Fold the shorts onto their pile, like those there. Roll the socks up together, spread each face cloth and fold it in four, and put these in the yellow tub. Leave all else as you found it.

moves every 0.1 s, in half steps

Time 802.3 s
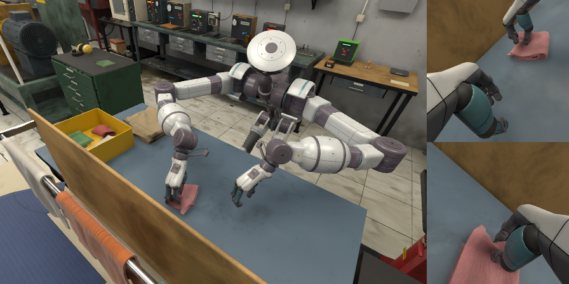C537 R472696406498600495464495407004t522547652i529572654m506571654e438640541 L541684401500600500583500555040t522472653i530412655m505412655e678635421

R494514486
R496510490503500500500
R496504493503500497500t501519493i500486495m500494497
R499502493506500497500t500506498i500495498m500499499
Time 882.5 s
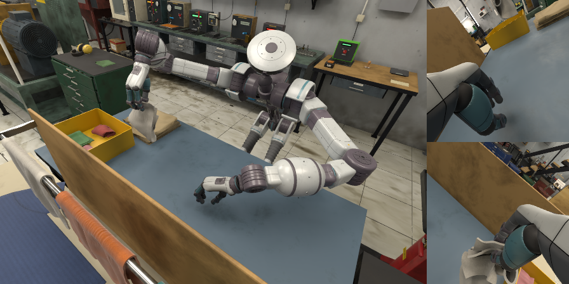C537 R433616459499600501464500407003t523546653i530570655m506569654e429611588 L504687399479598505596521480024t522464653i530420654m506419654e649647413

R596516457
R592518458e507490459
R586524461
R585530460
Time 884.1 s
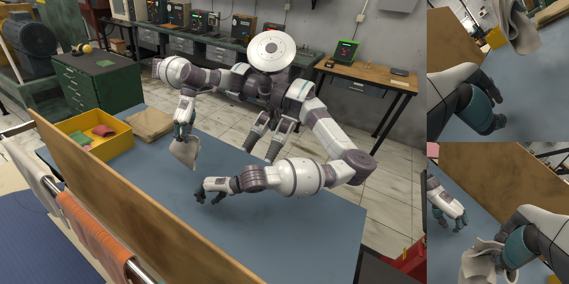C537 R479639438500600500464500407003t523546653i530570655m506569654e433612561 L504688399479598505596521480024t522464653i530420654m506419654e649647413

hold
hold
hold
hold
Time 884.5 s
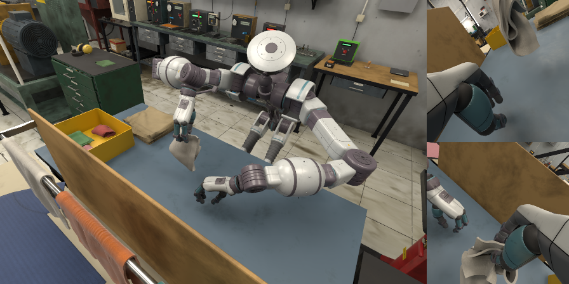C537 R479638438500600500464500407003t523546653i530570655m506569654e433612561 L504687399479598505596521480024t522464653i530420654m506419654e649647413

hold
hold
hold
hold
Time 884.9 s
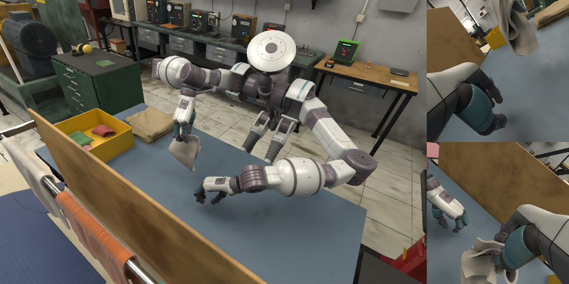C537 R478639438500600500464500407003t523546653i530570655m506569654e433612561 L504687399479598505596521480024t522464653i530420654m506419654e649647413

hold
hold
hold
hold
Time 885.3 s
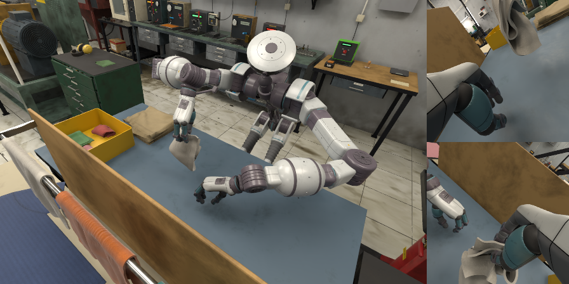C537 R478639438500600500464500407003t523546653i530570655m506569654e433612561 L504687399479598505596521480024t522464653i530420654m506419654e649647413

hold
hold
hold
R500514500 L503500506
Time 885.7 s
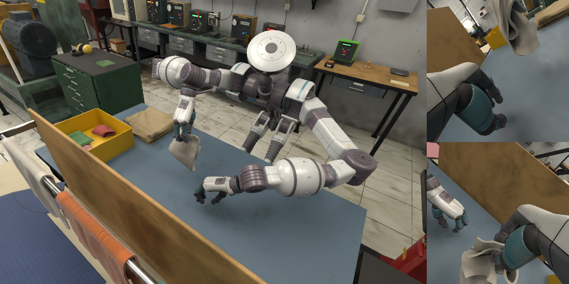C537 R478639438500600500464500407003t523546653i530570655m506569654e433612561 L504687399479598505596521480024t522464653i530420654m506419654e649647413

R500530500 L506498511e510492501
R501548499 L510498518499500501500t500499500m500501500e517492503
R501556496 L512496523500500503500t500495499i500502499m500502499e521494504
R501562493 L513498527t500501500i500498500m500499500
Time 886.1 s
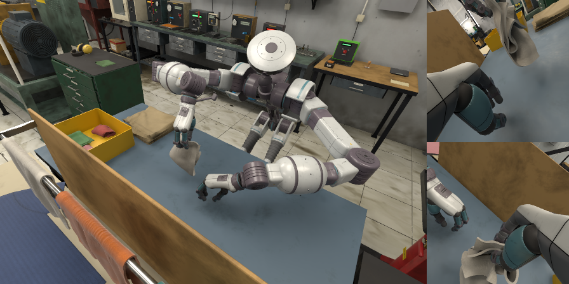C537 R479647438500600500464500407003t523546653i530570655m506569654e432616562 L506687402478598504596522480022t522462652i530420654m506420654e652646413

R500564492 L513498527501500504500t500499500i500501500m500501500
R500556489 L512500528t500502501i500498501m500500501
R500550486 L512500528501500504500t500500501i500502501m500502500
R498542479e503514486 L509498531501500504500t500497500i500501500
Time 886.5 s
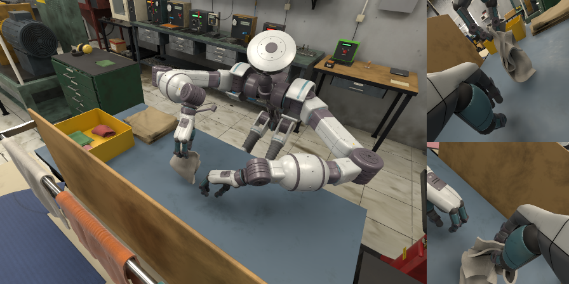C537 R479659435500600500464500407003t523546653i530570655m506569654e431622561 L508687409476597505595525481022t522463653i530420655m506421654e657646414

R494538472 L507498530501500504500t500499500i500501500
R490532462500502500500 L506500528503500506500i500501500
R488530455 L503500528503500506500t500497499i500503499m500501499
R488528455 L503502525500500506500t499500500i500501500m500501500
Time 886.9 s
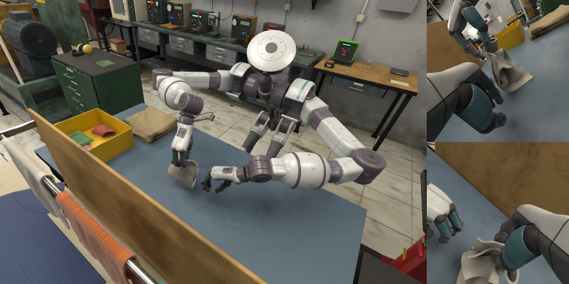C537 R477666427500600501463501407003t523546653i530570655m506569654e433625555 L509686415472596506594529481018t522460653i530423654m506422654e660647415

R488526458 L502500524500502506500t500499500m500500501
R488524463 L503500523501500504500t500495499i500503499m500501500e511496503
R490524465 L503500523503500506500t500499500i500502500m500502500
R490522465e510504476 L503500520t500499500i500501500m500501500
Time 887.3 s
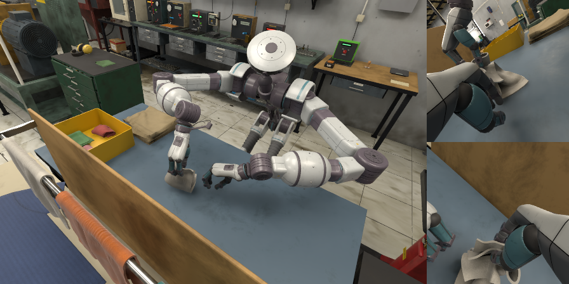C537 R475671420500600501463501407003t522546653i530570655m506569654e435628550 L510686419469595507593532481014t521458652i530424654m506423654e663647416

R491520466 L502504518501500504500t500496499i500503499m500502499
R490516470 L502502516501500504500t500501501i500501500m500501500
R491514475 L502502513t500499500i500501500m500501500
R494508480 L501500510500500503500t500503501i500497501m500500501
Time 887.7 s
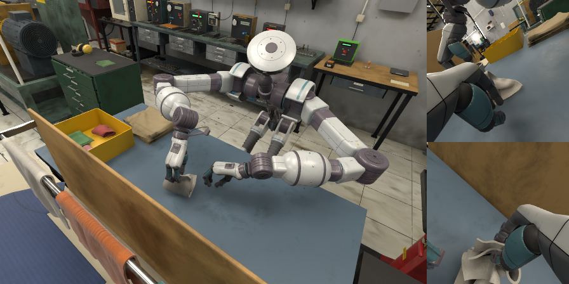C537 R473674414500600501464501407003t522546653i530570655m506569654e436629545 L510687422467594507592534481012t521458653i530425654m506425654e664648416

R496504487 Li500499501
hold
hold
L499500501
hold
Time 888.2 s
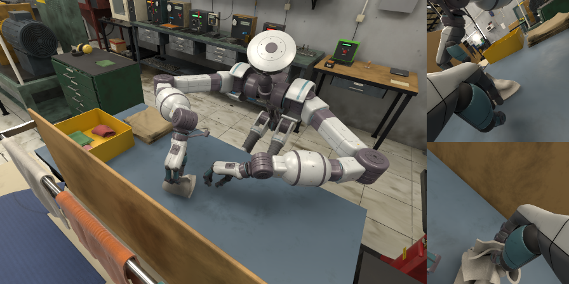C537 R472675413500600500463500407003t522546653i530570655m506569654e437630544 L510687422466594507592534481015t521459653i530424655m506424655e665648417

hold
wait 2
L490500507
L476500516500500503500i500501500
L461500526501500504500
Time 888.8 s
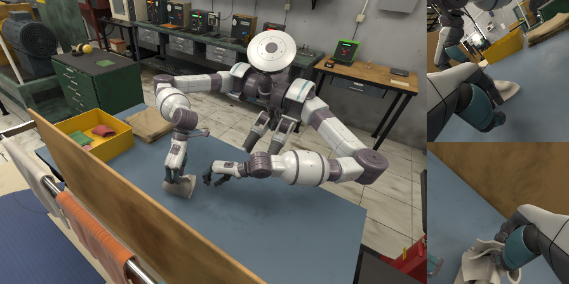C537 R473675413500600500463500407003t522546653i530570655m506569654e437630544 L508687424466594507592535481015t521459653i530425655m506424655e663649416

L452502532501500504500e460500489
L448502536501500504500
L447502537500500506500
L449504534500500506500
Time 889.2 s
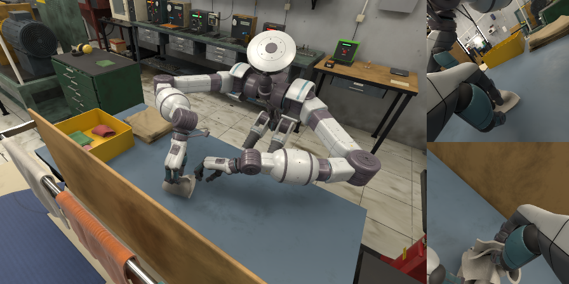C537 R472675413500600500463500407003t522546653i530570655m506569654e437630544 L499687430463593508591538482014t521459653i530425655m506424655e654649414

L451506533500500506500t500499500m500501500
L455506526500500506500e458506495
L456508524500500506500e460504495
L458508523500500506500e462506496
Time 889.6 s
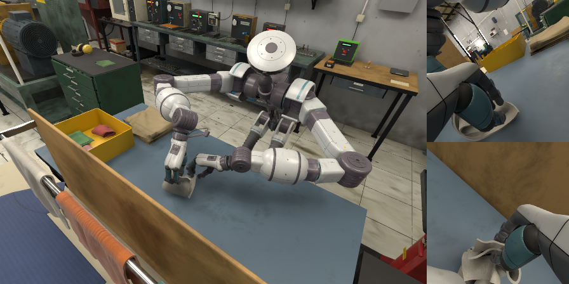C537 R472674413500600500463500407003t522546653i530570655m506569654e437629544 L488688436460591508589541482013t522459653i530425655m506425655e646650413

L461514523501500504500e463512497
L462518519501500504500e465514499
L465520516
L473520513500500503500
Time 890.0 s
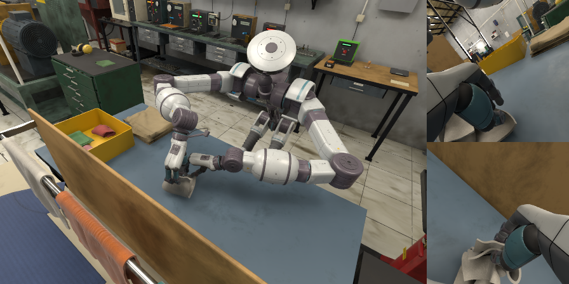C537 R472675413500600500463500407003t522546653i530570655m506569654e437630544 L480692441458590509588543482013t522458653i530425655m506425655e638653412

L483520509
L493520504
L496518501
L497516500
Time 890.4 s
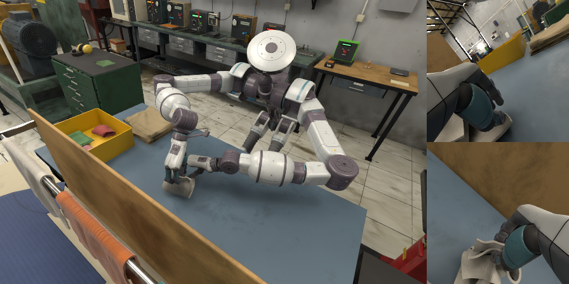C537 R472675413500600500463500407003t522546653i530570655m506569654e437630544 L478695442457590509588544482013t522458653i530425655m506425655e636656413

L499516501
L500512500
R499500499 L500510500
R497502494 L500510500t500503501
